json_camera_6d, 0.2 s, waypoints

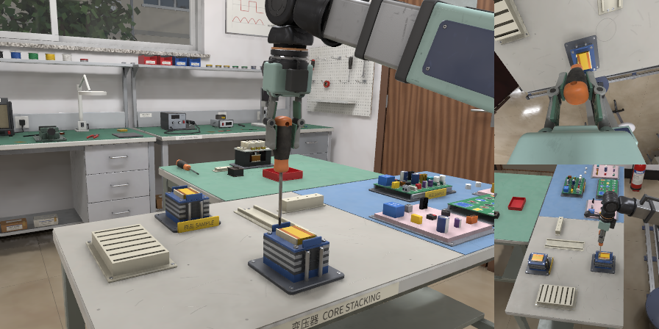R 64 -45 728, -5 96 28, 94 -5 35, 32. Base. Camera 343, 2 -98 -19
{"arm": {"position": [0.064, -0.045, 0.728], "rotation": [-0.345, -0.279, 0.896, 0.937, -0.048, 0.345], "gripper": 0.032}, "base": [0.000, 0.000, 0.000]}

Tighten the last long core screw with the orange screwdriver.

{"arm": {"position": [0.090, -0.043, 0.720], "rotation": [-0.802, -0.221, 0.555, 0.589, -0.140, 0.796], "gripper": 0.000}, "base": [0.000, 0.000, 0.000]}
